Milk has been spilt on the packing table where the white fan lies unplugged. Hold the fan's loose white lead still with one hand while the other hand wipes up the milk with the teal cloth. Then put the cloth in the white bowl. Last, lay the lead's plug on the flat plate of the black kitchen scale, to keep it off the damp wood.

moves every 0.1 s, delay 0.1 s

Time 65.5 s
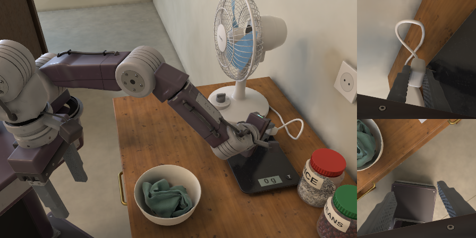C540 R450628342514599497480500402071e378548347 L567666431556547568464588469023e479598403

hold
L499496499497499497500
L499494499494498494500
L498491499490497491500
L497491499487497490500
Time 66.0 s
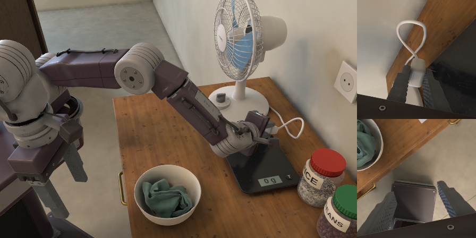C540 R450628342514599498480500402071e378548347 L567665431558548566469588463023e479596403

L496493498486496489500
L496497497486495489500
L496499495486495488500
L495499494486496488500
L494499494486496489500
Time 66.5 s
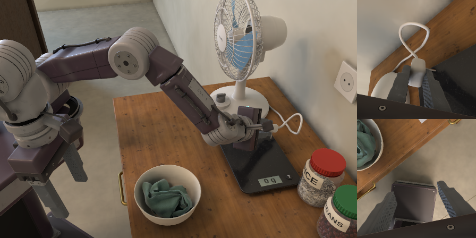C540 R450628342514599498480500402071e378548347 L566663429563551558491579440023e476588405

L495499495485496489500
L495500494485496488500
L494500494486496488500
L494500493486496488500
L495499493486496488500
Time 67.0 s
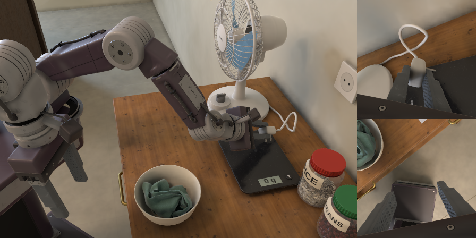C540 R450628342514599497480500402071e378548347 L563664426570552549511561421023e474583406

L495500494486496489500
L495500494486496489500
L495500495486496488500
L496500495485496488500
L496500496485495488500
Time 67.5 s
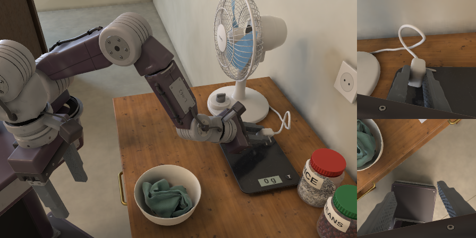C540 R450628342514599497480500402071e378548347 L561665423577548542527535410023e472581407

L496501497486495488500
L497502497486496488500
L498502498487496489500
L499503500492498493500
L499504500497499497500
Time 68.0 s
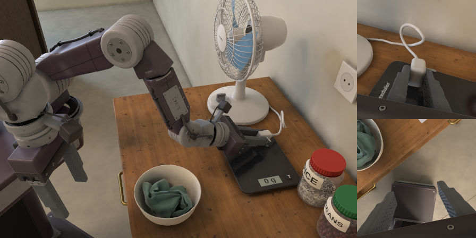C540 R450628342514599497480500402071e378548347 L560666422583542537538505408023e473582407

L499504500
L498503500
hold
hold
hold
